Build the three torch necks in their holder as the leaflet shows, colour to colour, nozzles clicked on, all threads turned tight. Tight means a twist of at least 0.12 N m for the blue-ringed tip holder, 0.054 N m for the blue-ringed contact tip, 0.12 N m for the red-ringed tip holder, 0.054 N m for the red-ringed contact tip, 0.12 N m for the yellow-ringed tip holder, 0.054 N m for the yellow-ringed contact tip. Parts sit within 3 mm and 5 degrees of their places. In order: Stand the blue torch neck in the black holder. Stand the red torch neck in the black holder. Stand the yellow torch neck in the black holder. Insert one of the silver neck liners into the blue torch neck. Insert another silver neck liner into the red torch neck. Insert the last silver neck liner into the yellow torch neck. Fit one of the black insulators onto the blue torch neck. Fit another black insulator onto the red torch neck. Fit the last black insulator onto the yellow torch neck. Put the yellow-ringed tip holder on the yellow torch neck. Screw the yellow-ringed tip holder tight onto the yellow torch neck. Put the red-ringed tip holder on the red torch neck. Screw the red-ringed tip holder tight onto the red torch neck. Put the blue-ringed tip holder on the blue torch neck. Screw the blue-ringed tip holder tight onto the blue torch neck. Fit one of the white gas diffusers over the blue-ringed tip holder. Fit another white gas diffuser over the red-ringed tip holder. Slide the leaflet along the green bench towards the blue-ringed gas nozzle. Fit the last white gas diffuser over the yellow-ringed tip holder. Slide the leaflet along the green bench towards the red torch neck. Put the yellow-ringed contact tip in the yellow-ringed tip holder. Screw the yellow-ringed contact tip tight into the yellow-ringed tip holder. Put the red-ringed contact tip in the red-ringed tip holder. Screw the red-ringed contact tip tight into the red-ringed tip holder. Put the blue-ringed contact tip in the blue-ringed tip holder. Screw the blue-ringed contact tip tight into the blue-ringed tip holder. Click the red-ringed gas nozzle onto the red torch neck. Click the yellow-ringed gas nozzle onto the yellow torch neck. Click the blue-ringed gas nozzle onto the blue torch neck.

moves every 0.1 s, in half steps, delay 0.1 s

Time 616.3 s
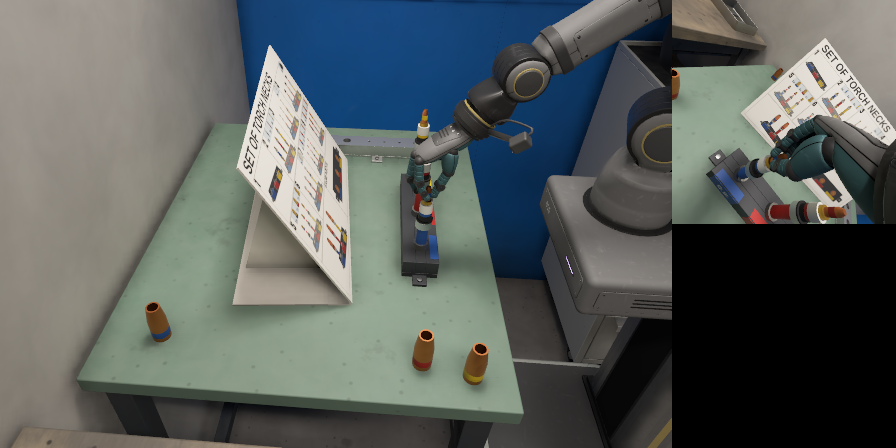C540 R533616415500600500400500507001t512532604i520545605m505547606e628531421

R498498499500604500500t501510497i499497499e498526392
R497498501500620500500t501509497m500494497
R497500501500630500500t501510497i499496499
R497502501500638500500t501511496m500493497
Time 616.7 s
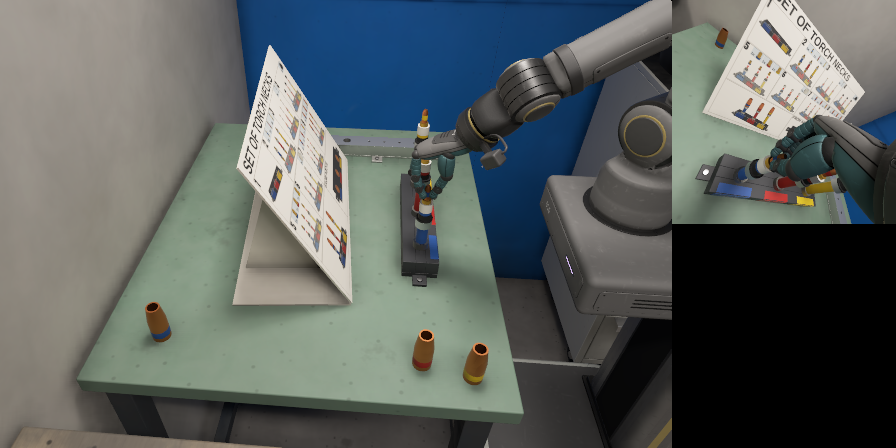C540 R533615415500600500431500572001t512532605i520545605m506547606e626536402

R498504499500640500500
R500504500500640500500
R500504500500638500500
R499502502498638499500
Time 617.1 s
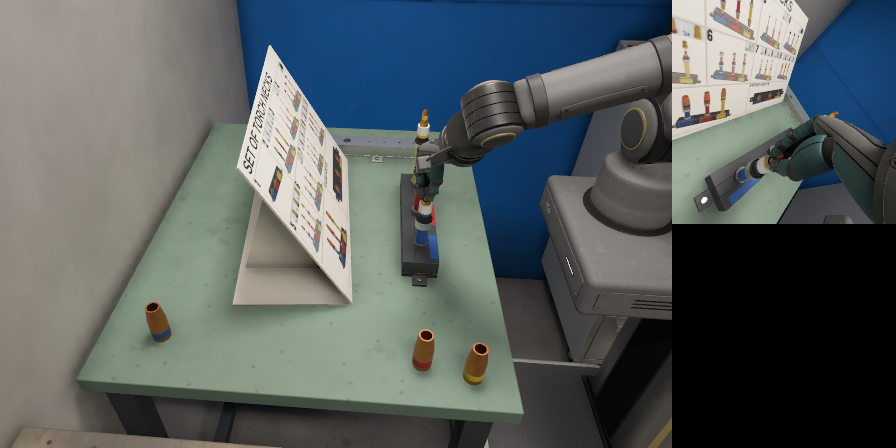C540 R533616415499600501504499600001t512532604i520545605m506547606e613549384

R497502501498640499500e382570483
R496500503498624499500
R498500504498582499500
hold
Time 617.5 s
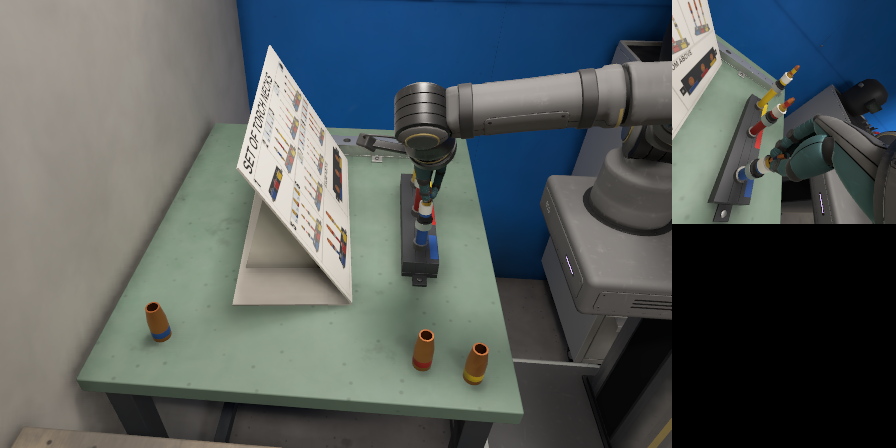C540 R533616415500600501561499579001t512532604i520545605m506547606e596559383

hold
hold
R499500502
R499500502499496502500t501509497m499494497
R499500502499464502500t500504499i499499500m500497499
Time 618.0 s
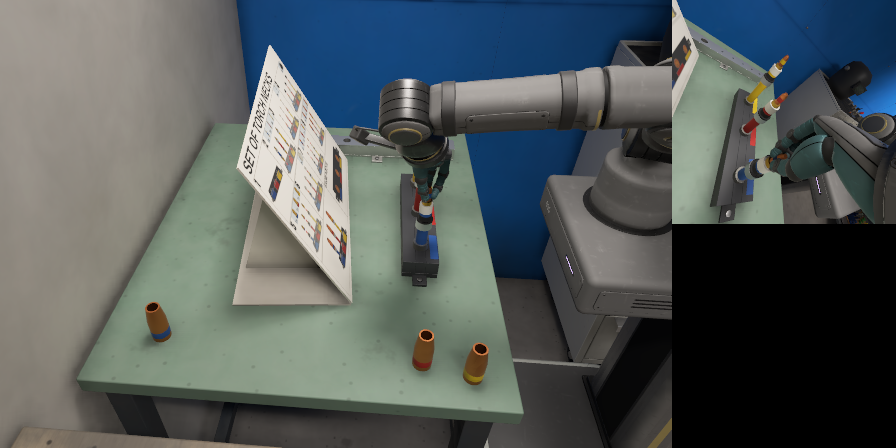C540 R533616415501600500565499576001t512532604i520545605m506547606e595560383

R499498502499420502500t500499500i500501500m500501500
R500498500499382502500t500499500i500501500e600442500
R502498501500364500500t500499500i500502500m500502500
R502498501500358500500t500498500i500502500m500503500
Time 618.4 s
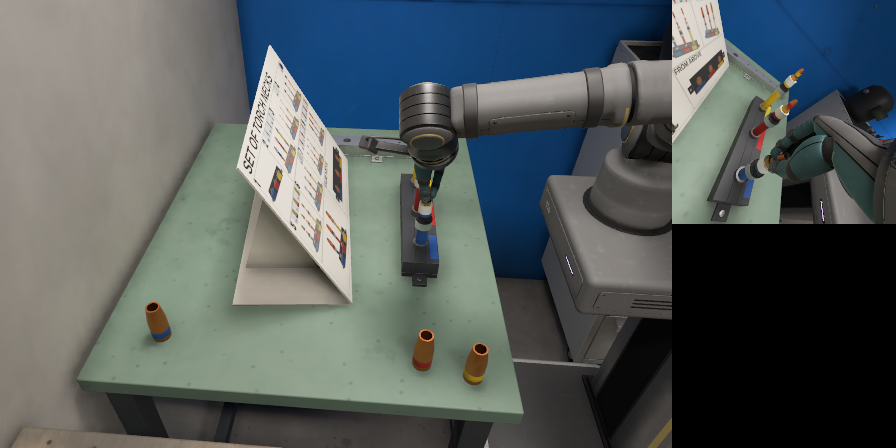C540 R533616415500600500518500598005t513530605i520547606m506548606e607553382

R501498503500356500500t500496500i500505500m500505500
R501496503500356500500t500494500i500507500m500506500e594414595
R501498503500356500500t500496500i500505500m500504500
R502500501500358500500m500501500
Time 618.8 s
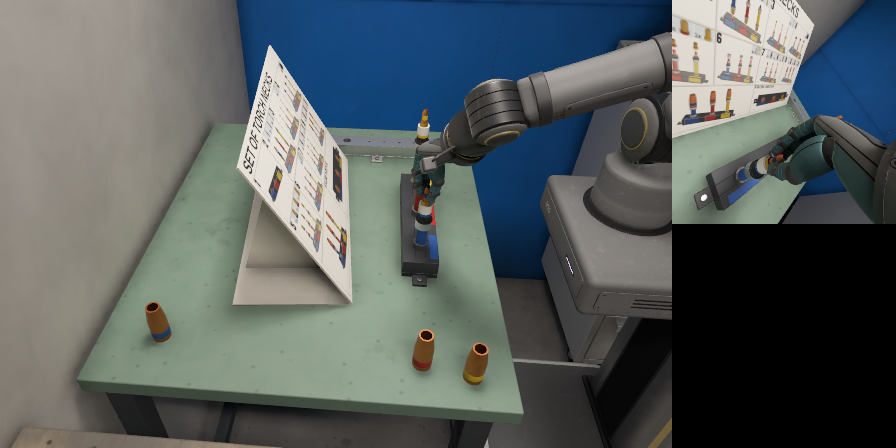C540 R533615415500600500441500581016t512525605i520553606m506554606e623539395

R502504501500362500500
R502506501500376500500e519460624
R501506503500394500500
R500504504502408501500
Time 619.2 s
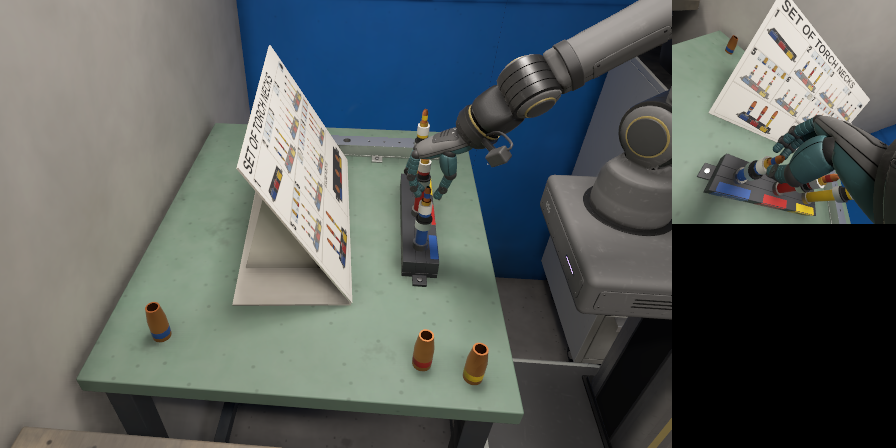C540 R533615415500600499402500521016t513525605i520554606m506554606e628531417

R500502504502414501500
R499502506502418501500
R499502506501418498500
R498502504500418500500
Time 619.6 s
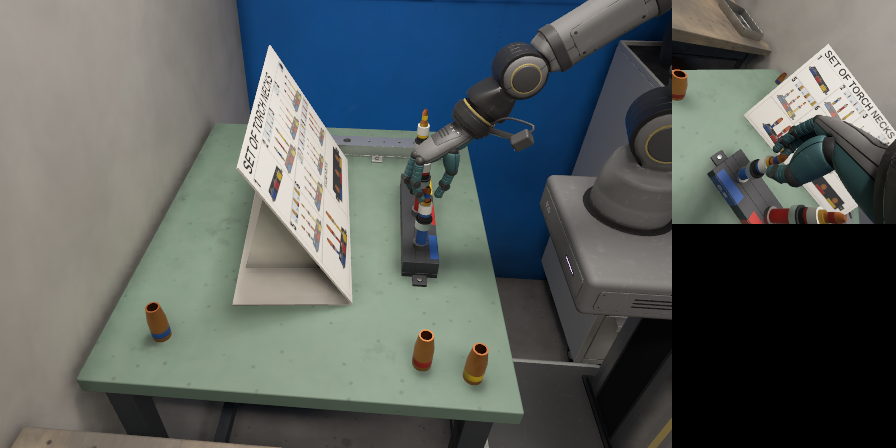C540 R534616415501600500404501473016t513525605i520554606m506554606e626530427

R496500503500402500500
R496498503499384502500
R496498503499368502500
R496498503499360502500
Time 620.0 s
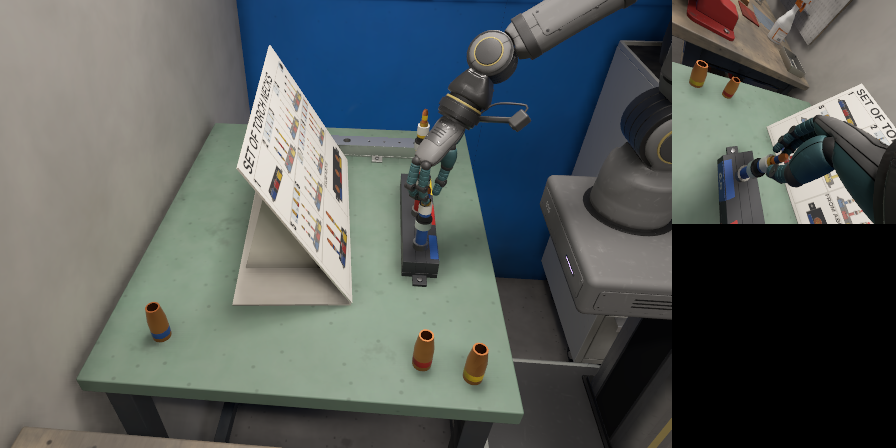C540 R533616415501600501429501430016t513525605i520554606m506554606e615530430

R496498503499358502500
R496500503500358500500
R498500504499360497500
R498500504501360498500
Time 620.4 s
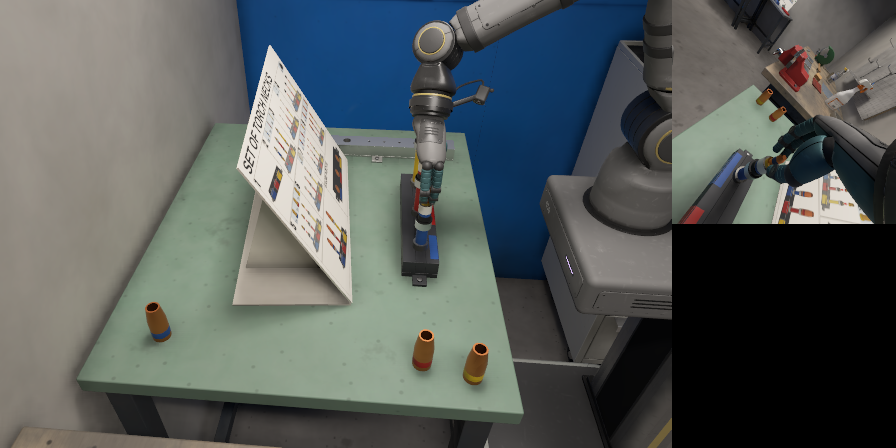C540 R533615415499600500512500401016t513525605i520554606m506554606e597536432

R499500502501362498500
R499500502501366498500
R500500500501402498500
R499500502501444498500
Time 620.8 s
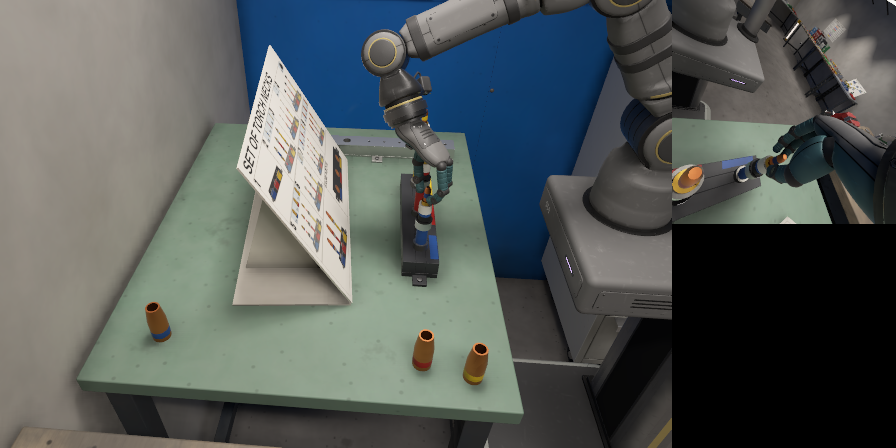C540 R533616415500600500576500436016t513525605i520554606m506554606e585544431

R500498500
R499498502500496500500
hold
R500500500
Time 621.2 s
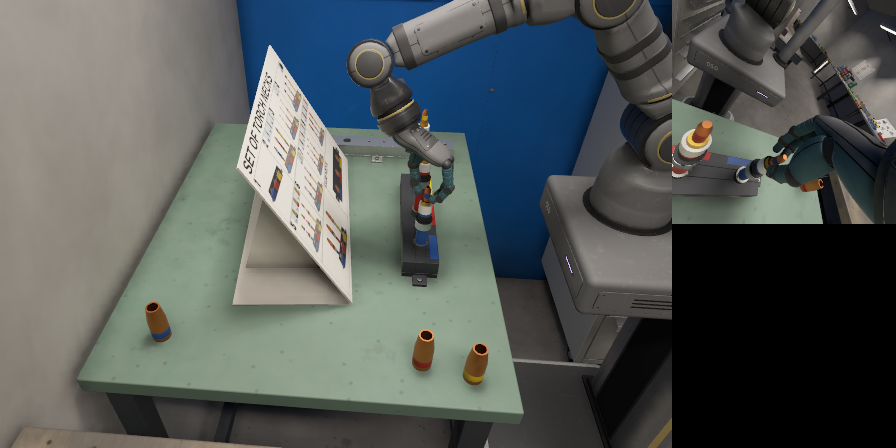C540 R532615415500600500582500442016t513525605i520554606m506554606e583545431

Rt500507500i500494500m500494500
hold
Rt500507500i500493500m500494500
Rt500506499i499493499m500494499
Rt500502499m500498499
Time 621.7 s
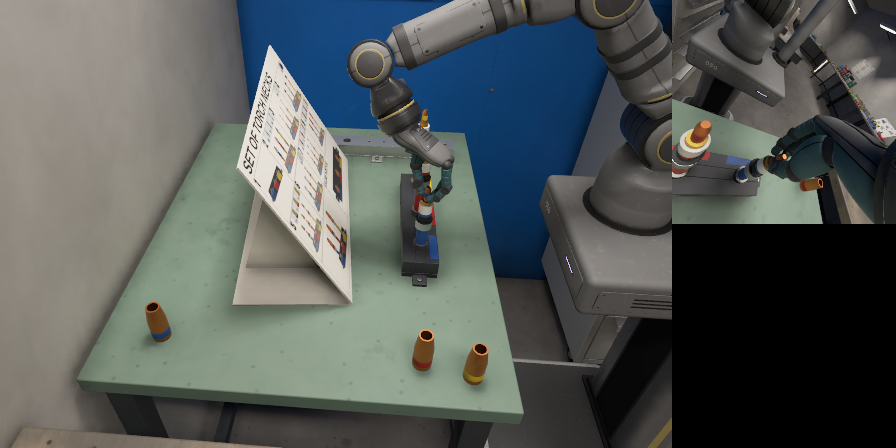C540 R533616415500600500582500442005t513531605i521548606m506548606e584544431

Rt501506498i499498499m499497498
R501500503500520500500t501508497
R501500503500562500500t501507498
R501498503500606500500t501505498m500498499
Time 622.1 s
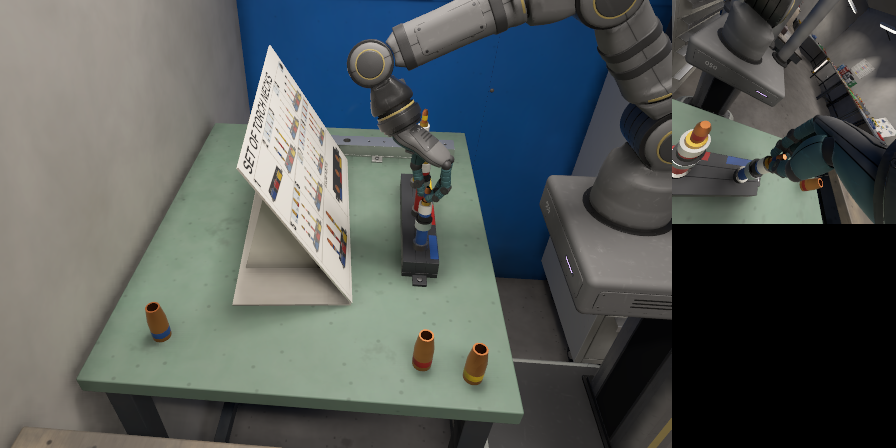C540 R533616415500600500575500434003t512532604i520547606m505547605e585543432

R501498503500632500500t501504499
R501498503499642502500i499497499
R501498503497644501500t501505499
R504498502497644501500t501506498
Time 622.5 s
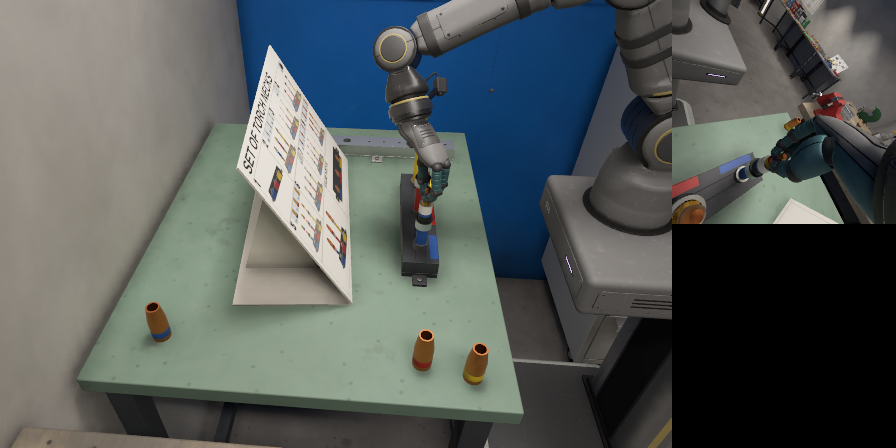C540 R533616415500600501508501400003t512531605i520547606m505547605e598536433

R504498502497644501500
R502498501500642500500
R502498501500640500500
R502500501500632500500
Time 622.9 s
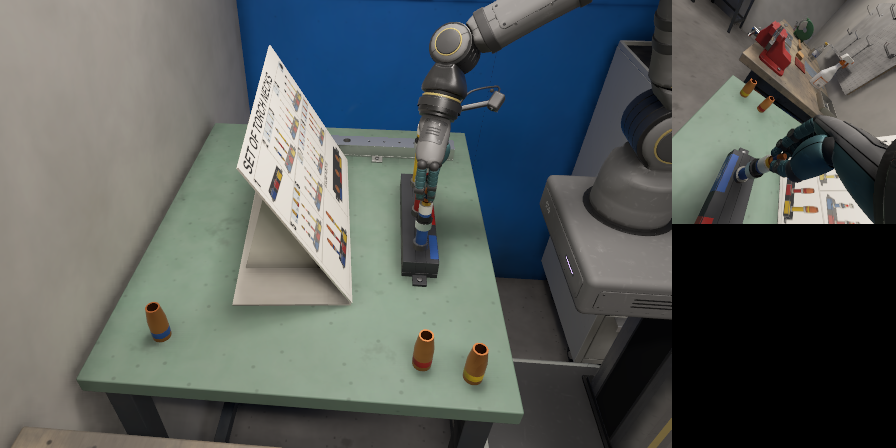C540 R533616415501600500433501426003t512532604i520547606m505547605e616530430

R502498501499618502500
R500498500501604503500e553500465
R496496498501594503500
R497496496501590503500e528508424
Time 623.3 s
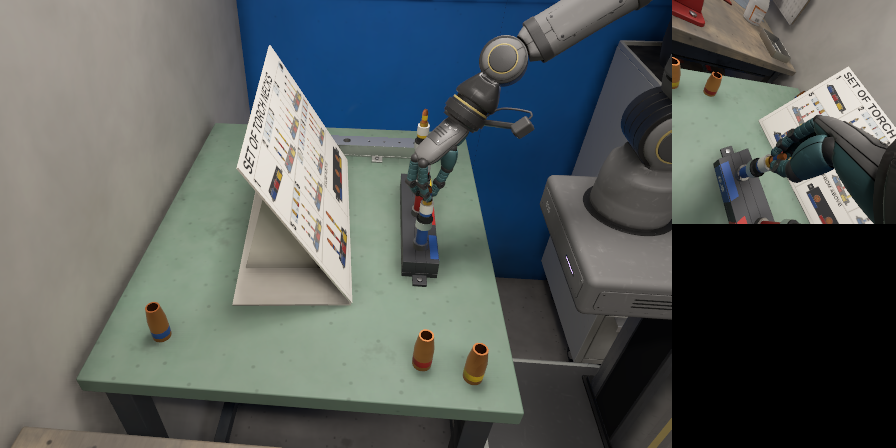C540 R534616415501600500402501481003t512532604i520547606m505547605e626530426

R497496496499588502500
R498498499499592502500e516526383
R498500499500606500500
R497500501500622500500
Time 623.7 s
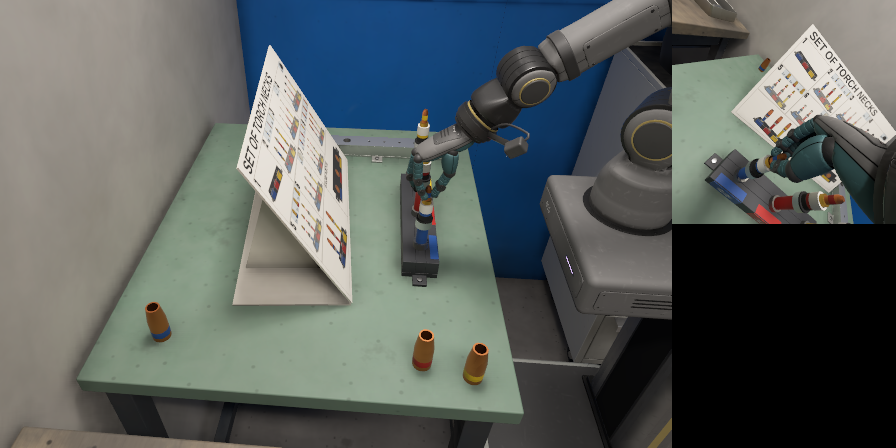C540 R533615415500600499405500532003t512532604i520547606m505548606e629533408

R498504499500636500500t502504499m500496498
R498506499500642500500t503505499
R498506499500644500500
R497504501500638500500m499495498
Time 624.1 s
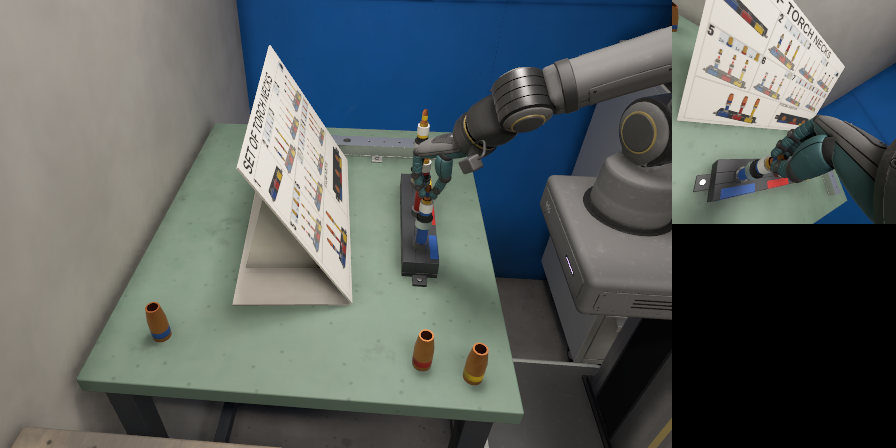C540 R533615415499600500456500590003t511532604i520545605m506549606e622548384

R499502502500602500500
R501502503499558497500
hold
hold
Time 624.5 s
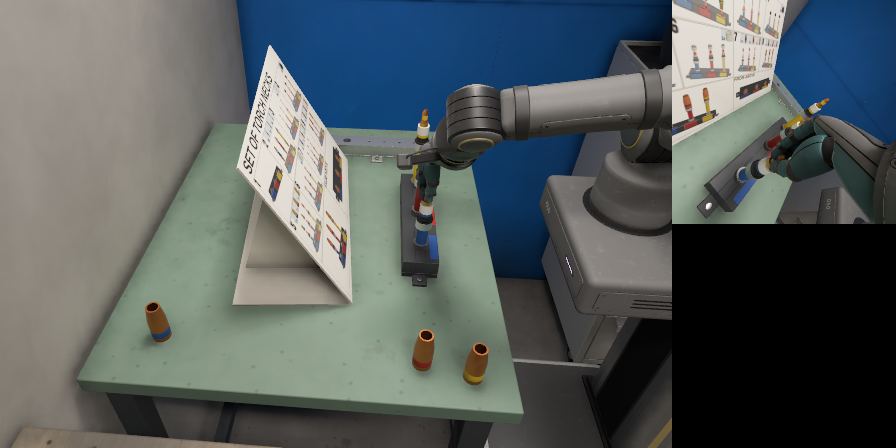C540 R533616415500600500500500600002t512532604i519544605m505549606e612556378

R501500503500500500500i500501500
hold
hold
Rt501504499e498478520
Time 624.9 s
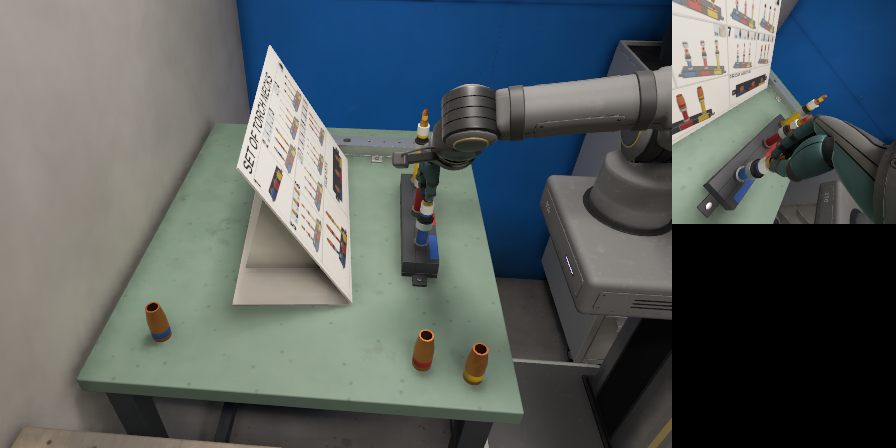C540 R533616415500600500500500600002t513532604i519545605m505549606e612556378

Ri501501501e495458538
Re490442556
Re487442561
Rt500504499e485446565
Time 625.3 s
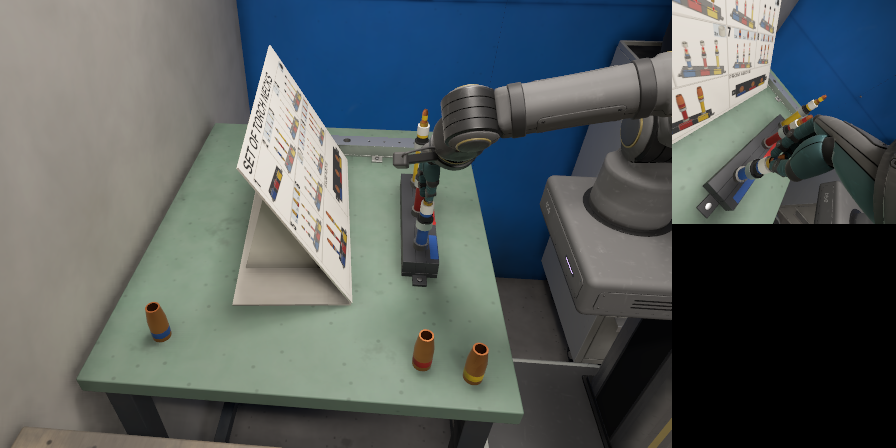C540 R533616415500600500500500600003t513532605i520546606m505548606e611549385

R497500501498498499500t500503499m500497499e484454562
R497500501499490493500t500501500m500499500e486468547
R496500503500480487500t500499500i500501500m500501500
R495502502503464474500t500499500i500502500m500501500
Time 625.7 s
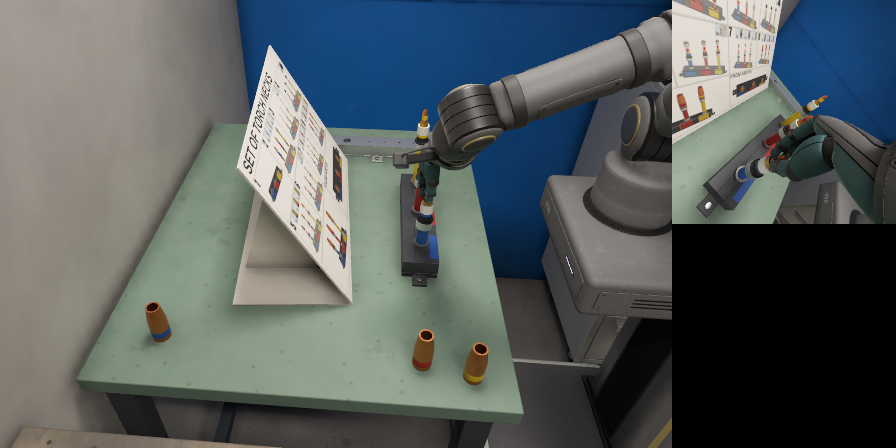C540 R533616415503600500496500600004t513531605i520546606m505549606e609542394

R495502502506452464500t500498500i500503500m500502500
R494502499510440457500t500497500i500503500m500503500
R494502499514432453500t500494500i500507500m500506500
R495502497521428452500t500493500i500508500m500507500e488504500
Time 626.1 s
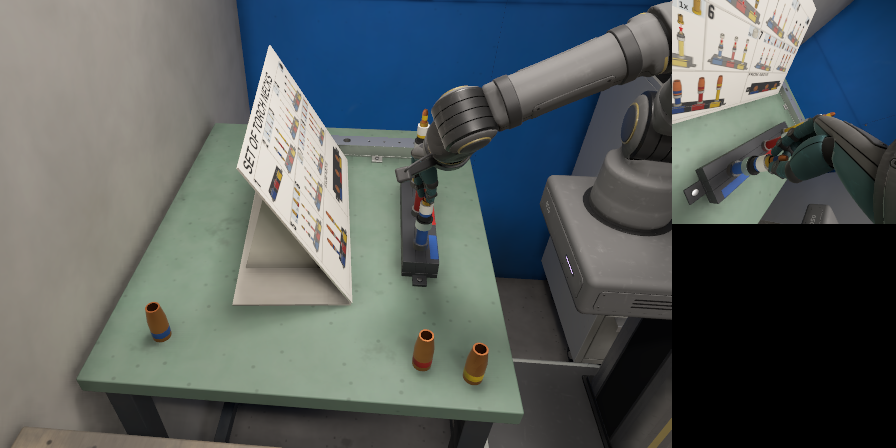C540 R533616415521598507470500595009t513529605i520549606m505551606e607543394

R497504496526426453500
R497504496530428457500
R498504495535426460500
R500504496540426465500
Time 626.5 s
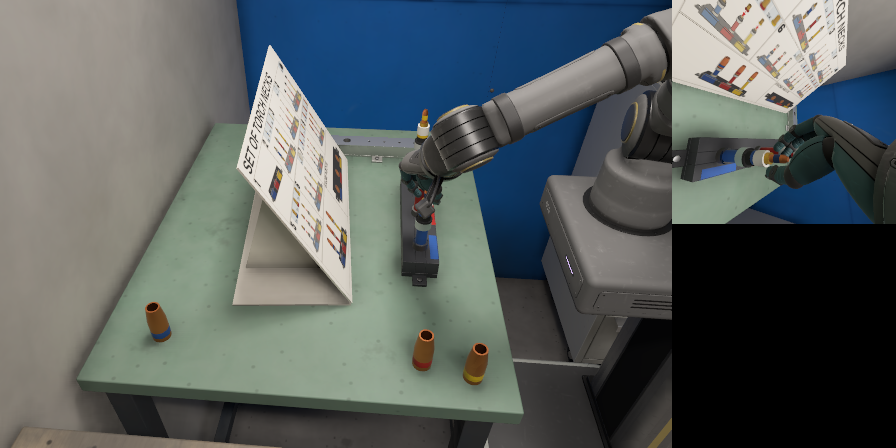C540 R533616415537587533434500575021t512523605i520556606m505557606e606544393

R501504494544426469500
R503504495547428473500m500499500
R505504496548428478500
R506506497550428484500
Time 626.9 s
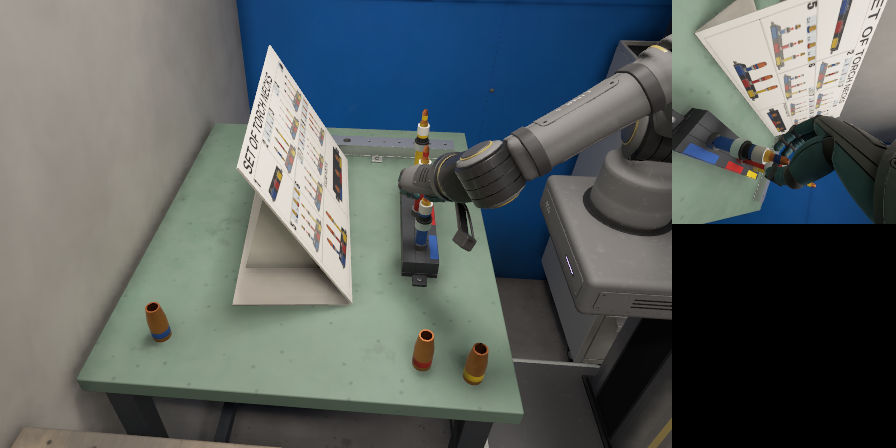C540 R533616415530567568409499541022t512522605i520556606m505557606e611545389

R506506497551428489500e552504483
R505506498549432495500
R507506499545438497500
R506506501540446501500
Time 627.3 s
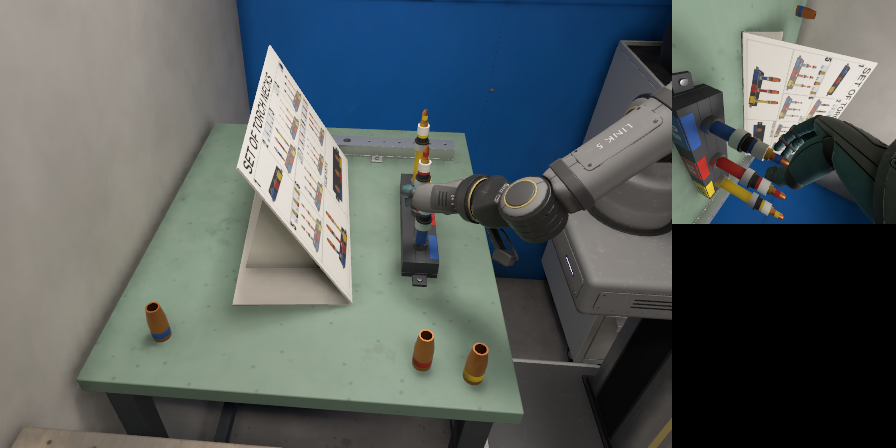C540 R533616415501543590400499501022t512522605i520557606m505556606e620546386

R506504501534452505500
R504504502528460506500e542524477
R503504504522468505500
R503504504516476504500
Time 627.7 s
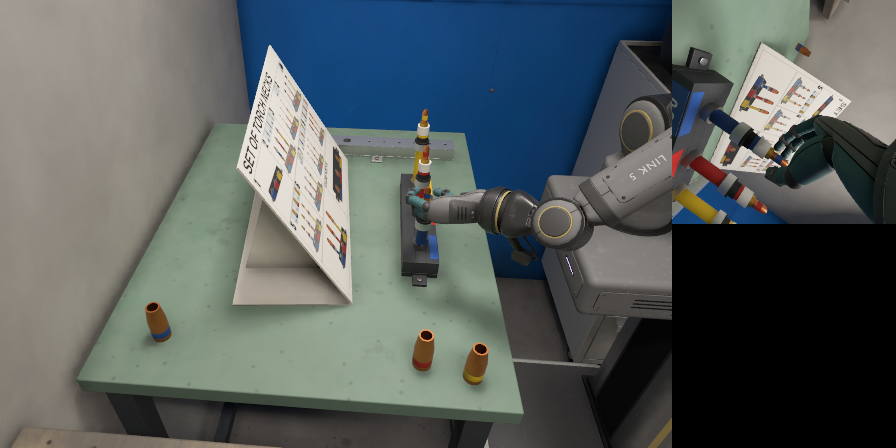C540 R533617415473523593404500472022t512522605i520557606m505556606e628550382

R501502503511484504500e511508492
R501500503
R498500504502496501500
hold
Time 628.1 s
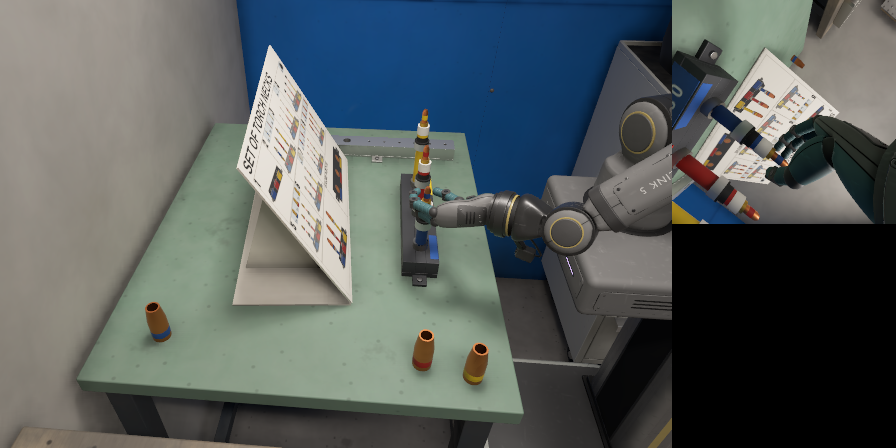C540 R533617415466517592406500465022t512522605i520557606m505556606e629551382

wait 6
R498500504
hold
hold
hold
Rt500504500i500496500m500496500
Rt500506500i500494500m500494500
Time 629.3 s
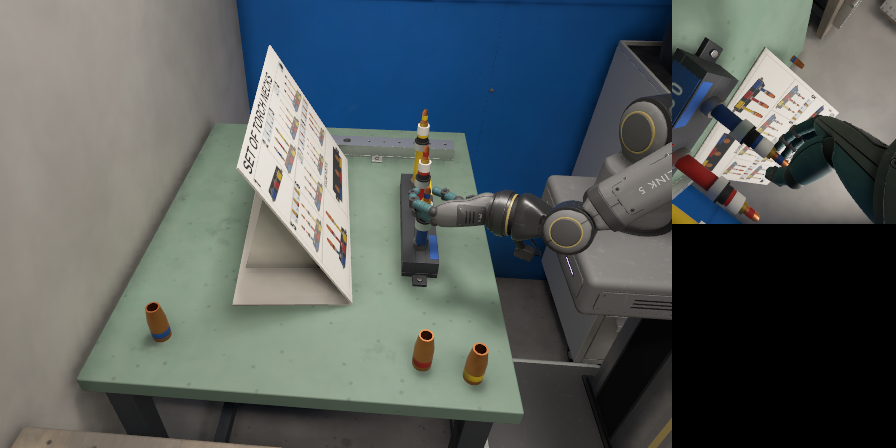C540 R533617415465518592406500465020t512523605i520556606m505556606e629551382

Rt500506500i500494500m500494500
Rt500506500i500494500m501494500
Rt500506500i499494500m501494500
Rt500506499i499493499m500493499
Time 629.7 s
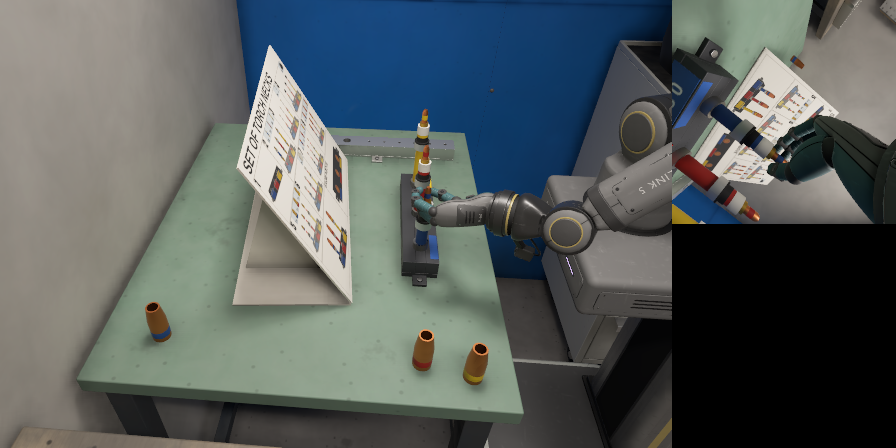C540 R533617415465518592406500465007t513529605i521549606m506548606e629551382

Rt500502499i499497499m500497499
Rt501514495i498492497m499494497
Rt504529485i497486493m499488492
Rt506540474i496479489m498482488
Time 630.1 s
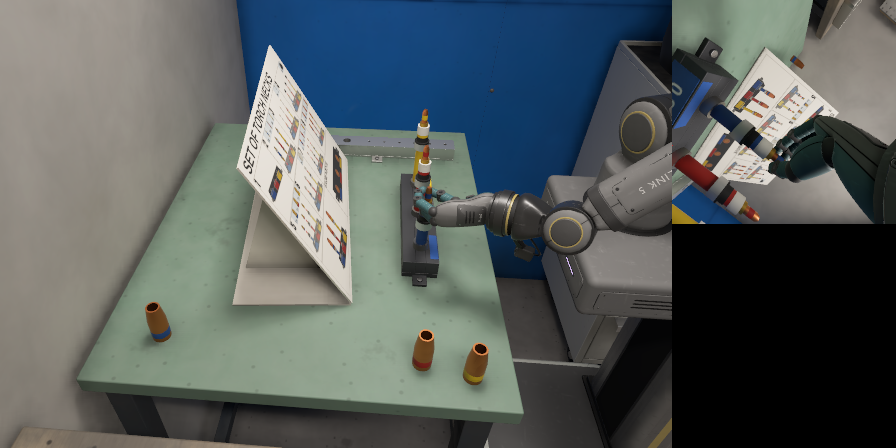C540 R533617415465517592406500465000t513535603i519546605m505542604e629551382

Rt506534477i496480489
R500502491t505531479i496480489m500488492
R502502483t504528481m499490494e493492508
R505502478t504529480i496479489e492486511
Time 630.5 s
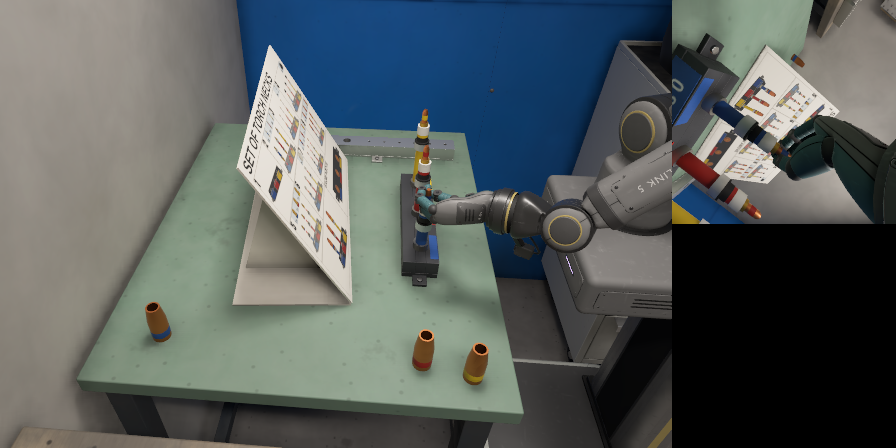C540 R533617416466517592406500465000t513539602i519545604m504538602e629550382

R504500475500502500500e490488510
R498500474500522500500e477506492
R490500472500548500500t505531478i496480489m499488491e453526477
R486500472501566498500e429540468
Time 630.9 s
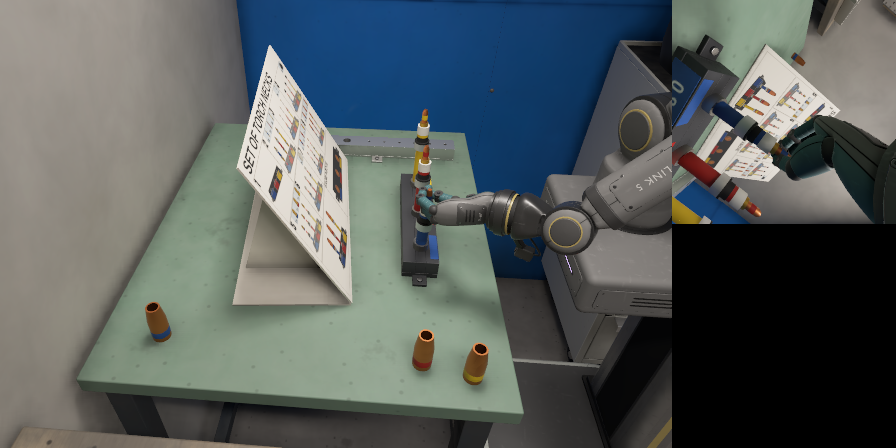C540 R533616416476517596403499476000t514538602i519545605m505539602e625551381

R482500474499576497500e420554463
R479500475499578497500e420570459
R477502479498578499500e417586460
R475502479498576499500e407590470
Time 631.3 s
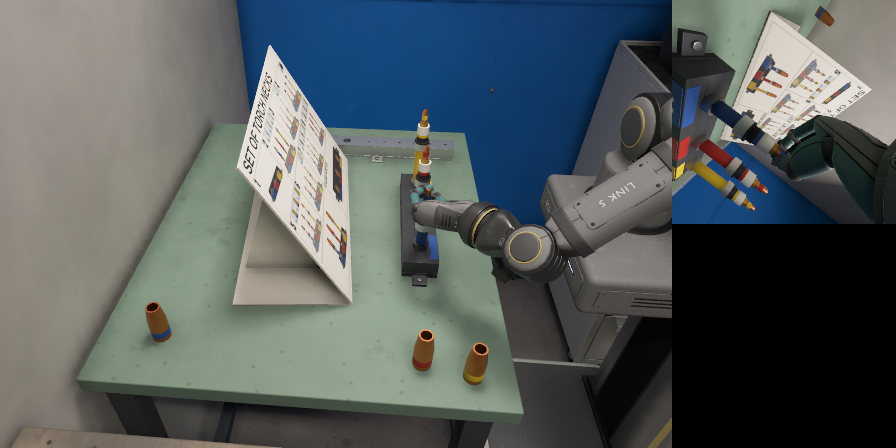C540 R533616415514517598401499515000t514538602i520544604m504538602e612561375

R474504481498572499500
R478504481499552497500
hold
R485502481498510499500
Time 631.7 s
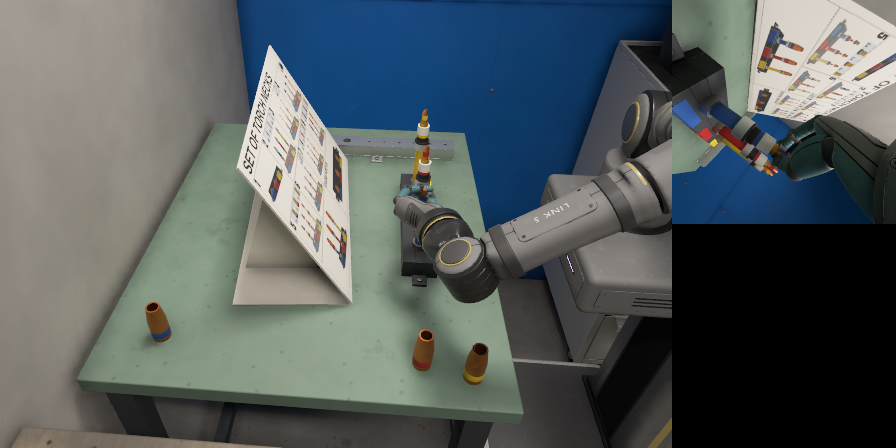C540 R533617415551517585414499551000t513538602i520544604m504538601e600570374

hold
hold
hold
R491502491t502518491i498490496m500494497
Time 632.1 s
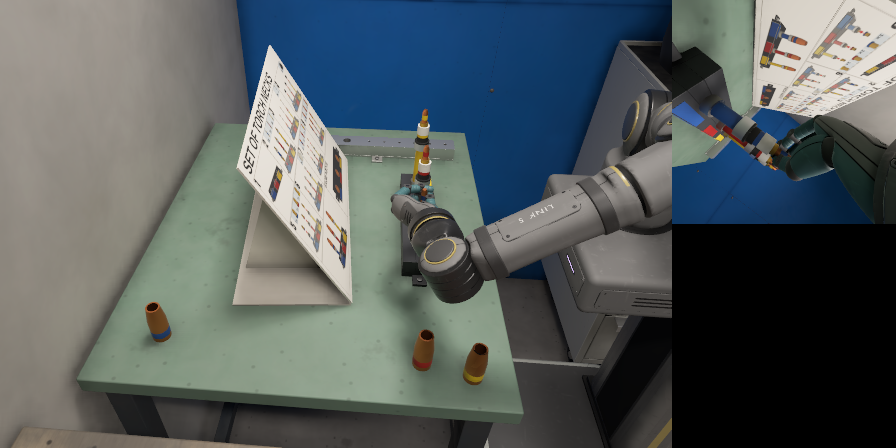C540 R533617415552517583415499553000t513538602i519544604m504538601e599571374

R496502498t500501500i500499500m500499500
R497502501t500499500i500501500m500501500
Rt500499499i500501499m500502499
R498502499t500499499i500502499m500502499
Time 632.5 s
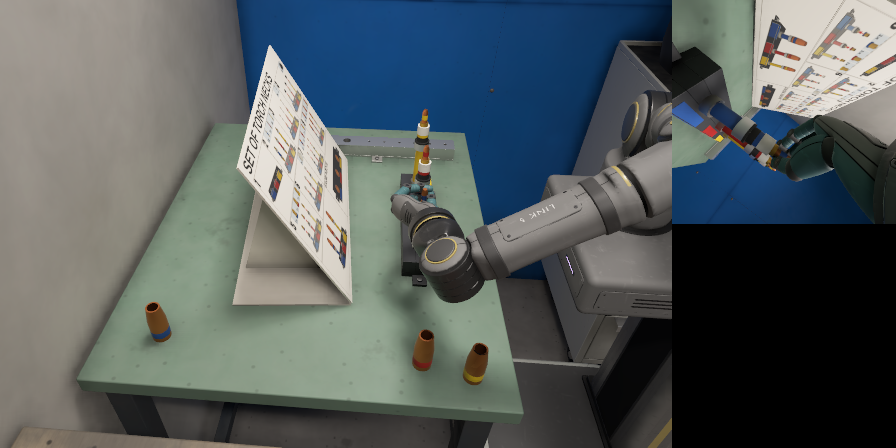C540 R533617415552517584415500552000t514535603i520545604m504539602e600570374

Rt500498500i500503500m500503500
Rt499490501i501511501m500512502
Rt499488501i501514501m501517503
Ri500514501m501518503
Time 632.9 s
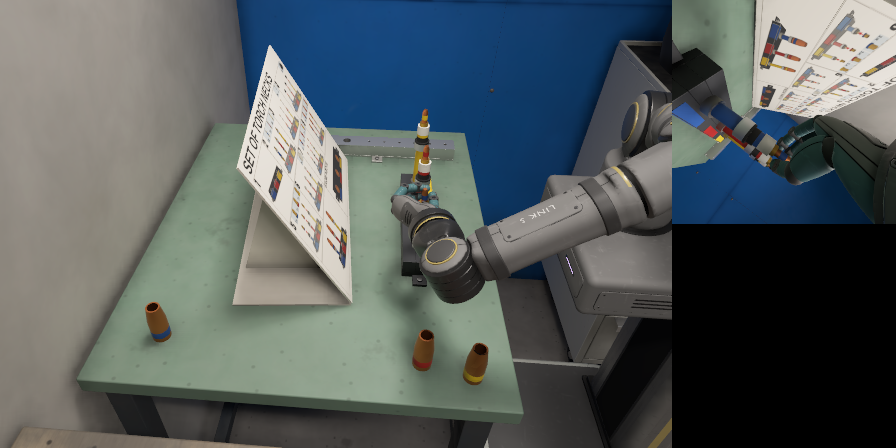C540 R533617415551517584415500552016t513526603i521557605m504553604e600570374

Rt500495501i500504501m501508502
Rt500498501i500498500m501501501
Rt500499501i500496500
hold
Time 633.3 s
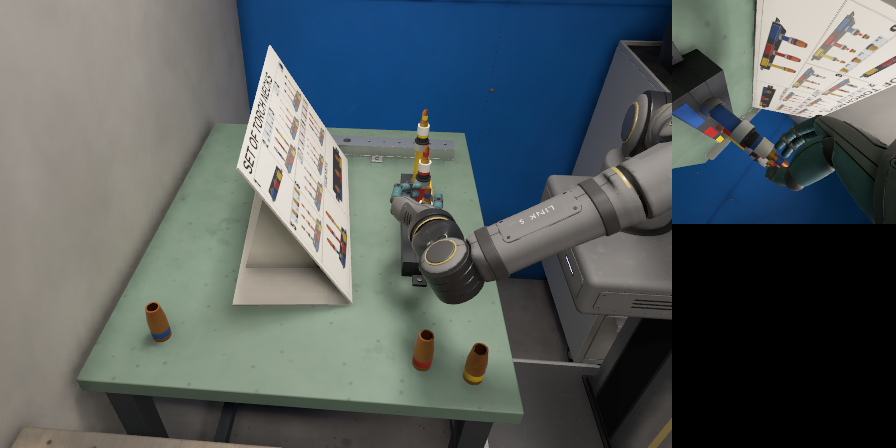C540 R533617415551517584415500552022t513522604i520557605m506557605e600570374

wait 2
Rt500498500i500501500m500501500
Rt500493500i500507500m500507500
Rt500491500i500509500m500509500
hold
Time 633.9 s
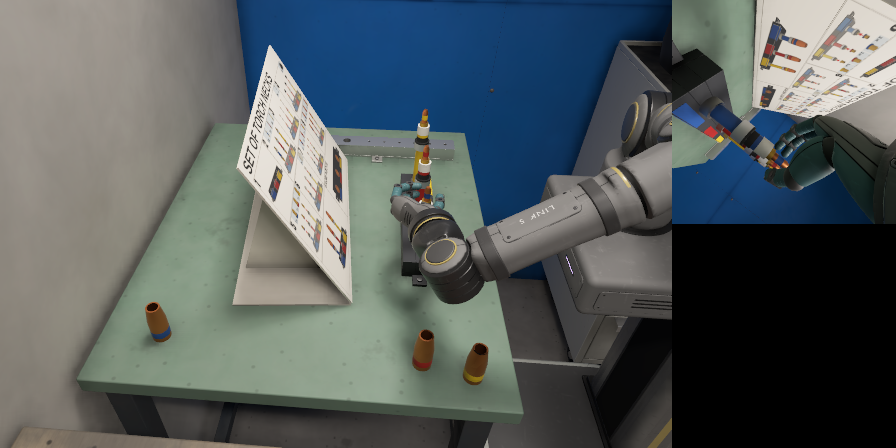C540 R533617415551517584415500552033t513517605i520562605m506562605e600570374

hold
hold
R499498502
R499480502
R499456502500498500500
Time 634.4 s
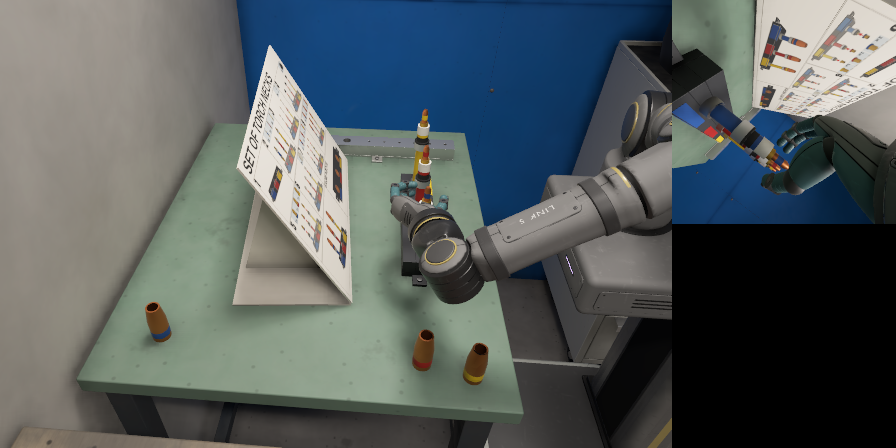C540 R533616415551517584415500552040t512513605i520566605m506566605e600570374

R501442489494480503500
R503438474485458506500e575424518
R505448457475432509500e606400535
R506458451467416510500e621388559
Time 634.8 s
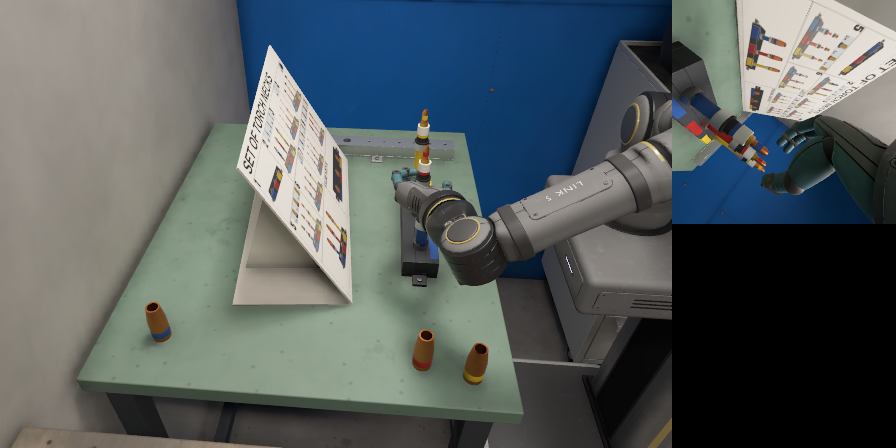C540 R532606411528527592404500529040t512513605i520566605m506566605e610559376

R507470449460406506500e620384588
R507478449459402500500e601386619
R506486451458408493500
R504490455460418490500
